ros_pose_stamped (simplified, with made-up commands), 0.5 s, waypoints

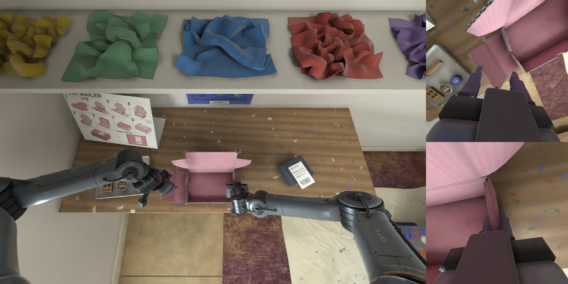R 349 -109 24, 48 0 -88, 0 -100 0, 14. L 330 191 160, 10 -9 -99, -67 -74 0, 62. Base. Camera 216 0 937, 36 0 -93, 0 -100 0
right_pose: {position: {x: 0.3488, y: -0.1087, z: 0.0236}, orientation: {x: -0.969, y: 0.000, z: -0.247, w: 0.001}}
right_gripper: {position: 0.0140}
left_pose: {position: {x: 0.3296, y: 0.1906, z: 0.1598}, orientation: {x: 0.932, y: -0.358, z: 0.061, w: 0.026}}
left_gripper: {position: 0.0624}
base: {forward: 0.0000, left: 0.0000, turn_left: 0.000}

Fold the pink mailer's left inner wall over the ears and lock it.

right_pose: {position: {x: 0.3495, y: -0.1100, z: 0.0117}, orientation: {x: -0.966, y: 0.000, z: -0.260, w: 0.001}}
right_gripper: {position: 0.0127}
left_pose: {position: {x: 0.3283, y: 0.2487, z: 0.1656}, orientation: {x: 0.993, y: -0.055, z: 0.099, w: 0.039}}
left_gripper: {position: 0.0534}
base: {forward: 0.0001, left: 0.0000, turn_left: 0.000}
